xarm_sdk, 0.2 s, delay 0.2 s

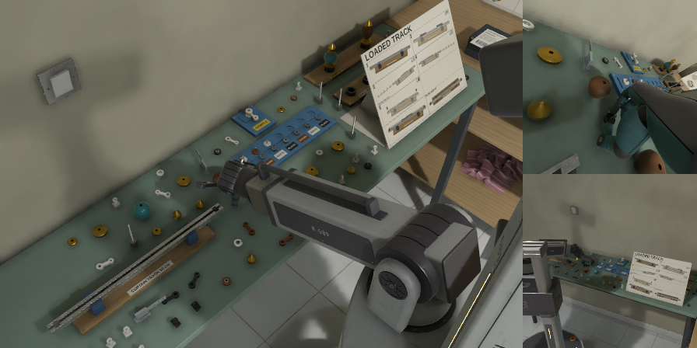R 544 -293 4, 0 0 -100, 29 -96 0, 3, tips 18 31 104, 18 65 105, 6 34 79, -8 30 72, -18 31 64. Base. Camera 94 598 1203, 26 -62 -74, -92 -39 0
arm.set_servo_cartesian([544.0, -293.5, 4.4, -179.9, 0.2, 16.9])
arm.set_gripper_position(28)
arm.move_thumb(17.9, 31.1, 103.9)
arm.move_index(17.9, 64.8, 104.7)
arm.move_middle(6.4, 33.7, 78.9)
arm.move_ring(-8.0, 29.9, 71.6)
arm.move_little(-17.5, 31.2, 64.0)
base.move(0.0, 0.0, 0.0)

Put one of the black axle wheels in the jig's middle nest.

arm.set_servo_cartesian([543.0, -304.5, 26.5, -179.9, 0.2, 17.1])
arm.set_gripper_position(8)
arm.move_thumb(18.1, 32.7, 103.3)
arm.move_index(17.7, 63.5, 104.2)
arm.move_middle(6.4, 34.3, 80.2)
arm.move_ring(-8.2, 29.9, 70.8)
arm.move_little(-16.9, 31.4, 64.6)
